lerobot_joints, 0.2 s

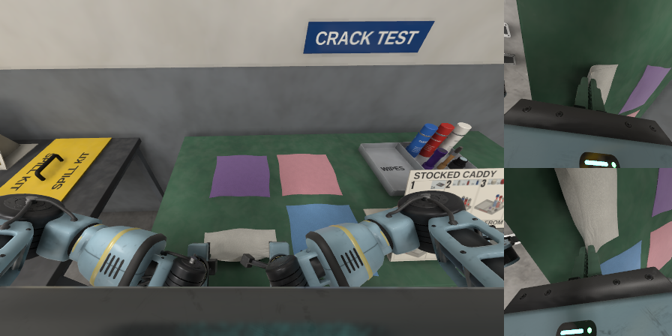R joints 71 23 -114 123 -159 89 23, 306 -68 36, 50 1 -87, 87 0 50, 3. L joints 73 35 -118 130 17 -86 23, 301 137 38, 49 1 -87, 87 1 49, 3. Torso joints 513. Base. Head 0 46. Camera 98 0 640, 70 0 -72, 0 -100 0
{"right_j1.pos": 71.4, "right_j2.pos": 22.8, "right_j3.pos": -114.2, "right_j4.pos": 123.3, "right_j5.pos": -158.8, "right_j6.pos": 88.9, "right_j7.pos": 23.5, "right_grip.pos": 3, "left_j1.pos": 73.1, "left_j2.pos": 34.6, "left_j3.pos": -117.7, "left_j4.pos": 130.1, "left_j5.pos": 17.3, "left_j6.pos": -85.8, "left_j7.pos": 22.8, "left_grip.pos": 3, "t1.pos": 513.4, "forward.pos": 0.0, "left.pos": 0.0, "turn_left.pos": 0.0, "pan.pos": 0.1, "tilt.pos": 45.8}

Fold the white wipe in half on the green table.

{"right_j1.pos": 69.5, "right_j2.pos": 22.0, "right_j3.pos": -116.2, "right_j4.pos": 123.3, "right_j5.pos": -163.2, "right_j6.pos": 90.6, "right_j7.pos": 25.5, "right_grip.pos": 5, "left_j1.pos": 70.7, "left_j2.pos": 33.9, "left_j3.pos": -119.3, "left_j4.pos": 130.0, "left_j5.pos": 12.3, "left_j6.pos": -87.7, "left_j7.pos": 24.7, "left_grip.pos": 5, "t1.pos": 513.4, "forward.pos": -0.1, "left.pos": -0.1, "turn_left.pos": 0.0, "pan.pos": 0.0, "tilt.pos": 45.8}
